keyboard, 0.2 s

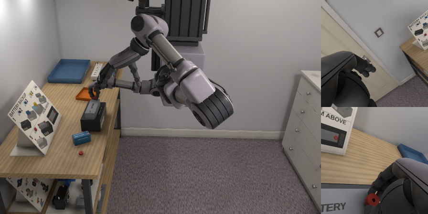R -386 947 1752, 1 100 1, -81 0 59, 15, tips 16 31 124, 22 62 125, 5 60 124, -11 40 61, -27 38 56. L -115 456 955, 0 100 0, 100 0 1, 96, tips 15 12 123, 26 -105 124, 5 -106 125, -16 -106 122, -40 -102 103. Base. Camera 1099, 2 50 87, 100 -4 0

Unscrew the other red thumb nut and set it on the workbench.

R> d1 q23 x15 thumb -1 -5 3 index 0 3 2 middle 0 3 2 ring 0 0 -1 little 0 0 -1
